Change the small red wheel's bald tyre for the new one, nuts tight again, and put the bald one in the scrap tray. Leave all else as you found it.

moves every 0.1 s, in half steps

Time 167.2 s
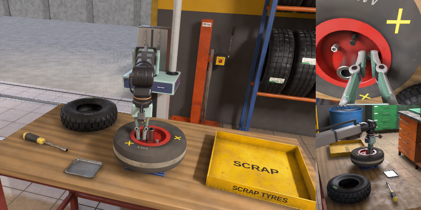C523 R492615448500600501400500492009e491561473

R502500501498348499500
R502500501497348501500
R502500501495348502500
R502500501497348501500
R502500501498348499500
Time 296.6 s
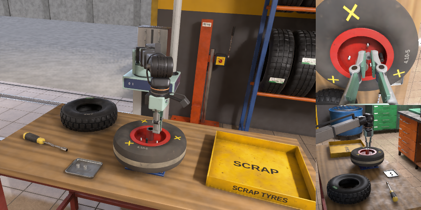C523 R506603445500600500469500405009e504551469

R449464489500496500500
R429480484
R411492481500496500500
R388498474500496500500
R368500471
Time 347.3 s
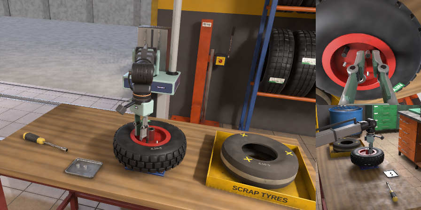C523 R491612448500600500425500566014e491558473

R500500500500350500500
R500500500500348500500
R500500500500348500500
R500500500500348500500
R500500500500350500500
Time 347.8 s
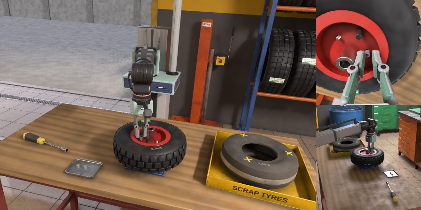C523 R491612448500600500405500468014e490558473

R500500500500350500500
R500500500500350500500
R500500500500348500500
R500500500500348500500
R500500500500348500500
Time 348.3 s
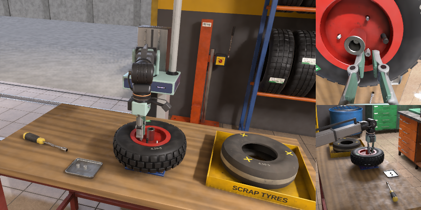C523 R491612448500600500491500400014e490558473

R502500501500350500500
R504502501500354500500
R504508501498376499500
R502516501498406499500
R502514501500442500500
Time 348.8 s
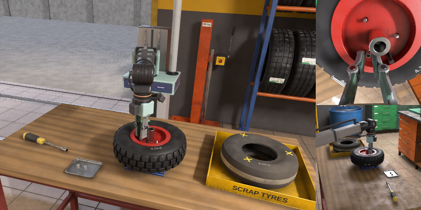C523 R492613448500600500574500433014e491559473

R500510500
hold
hold
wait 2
R500500500500500500486
hold
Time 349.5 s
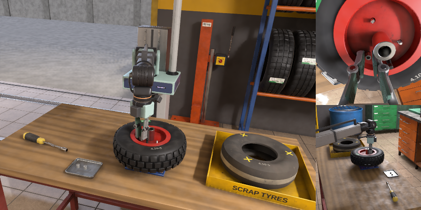C523 R492614448500600500582500443014e491560473

hold
hold
hold
hold
R500500500500526500500
R500500500500570500500
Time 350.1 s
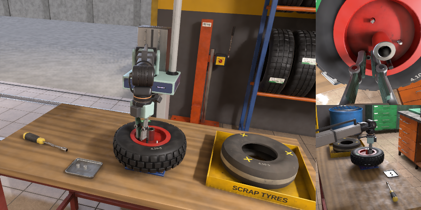C523 R492614448500600500582500443009e491560473

R500500500500612500500
R500500500500636500500
R500500500500646500500
R500500500500650500500
R500500500500652500500
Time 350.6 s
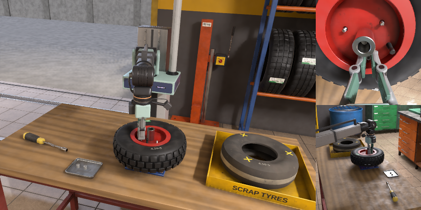C523 R492614448500600500507500400009e491560473

R500500500500652500500
R500500500500650500500
R500500500500650500500
R500500500500650500500
R500500500500652500500
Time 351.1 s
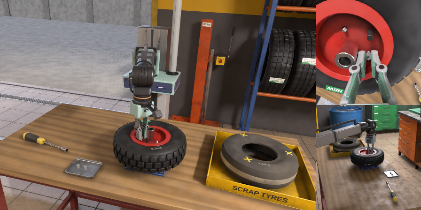C523 R492614448500600500423500436009e491560473

R500500500500652500500
R500500500502652501500
R500500500501652503500
R500500500502650501500
R500500500500650500500
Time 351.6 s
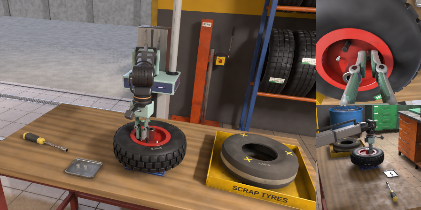C523 R492614448500600500410500544009e491560473

R500500500500650500500
R500500500500652500500
R500500500500652500500
R500500500500626500510
R500500500500582500505
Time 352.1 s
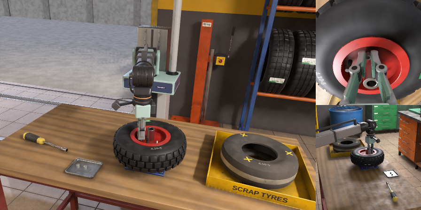C523 R492614448500600500491500600009e491560473

hold
hold
hold
hold
R500496500500486500500
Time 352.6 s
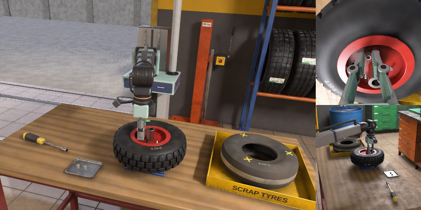C523 R492614448500600500509500600014e491560473

R498488499500460500500
R498484499500424500500
R496488499500390500500
R498494499500368500500
R498498499500356500500
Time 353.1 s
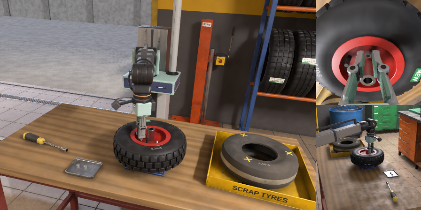C523 R491612448500600500458500591014e491559473

R500498500500350500500
R500500500500350500500
R500500500500350500500
R500500500500350500500
R500500500500348500500
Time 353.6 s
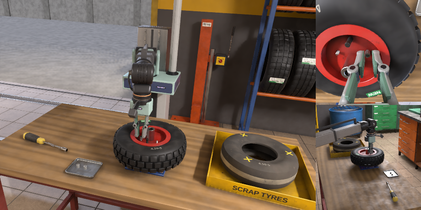C523 R491612448500600500400500510014e491558473

R500500500500348500500
R500500500500348500500
R500500500500350500500
R500500500500350500500
R500500500500350500500
